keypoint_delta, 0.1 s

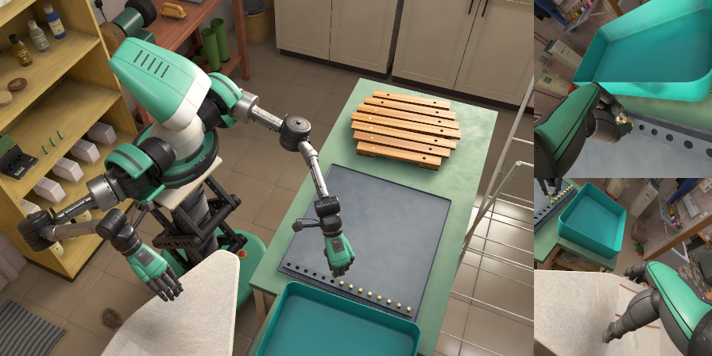R -353 1179 630, 0 100 0, 80 0 -60, 96, tips 15 -12 123, 21 106 124, 4 106 125, -12 107 122, -28 104 102. L 125 1362 738, 0 100 -1, -32 0 95, 0, tips 15 -37 124, 16 -60 126, 6 -44 71, -10 -40 63, -21 -39 57. Base. Camera 1449, -5 77 63, 100 6 0

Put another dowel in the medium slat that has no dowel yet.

R500500500t500500500i500500500m500500500r500500500l500500500 L500500500501500496499501504t500496499i500503499m500500500r500500500l500500500 B500502502
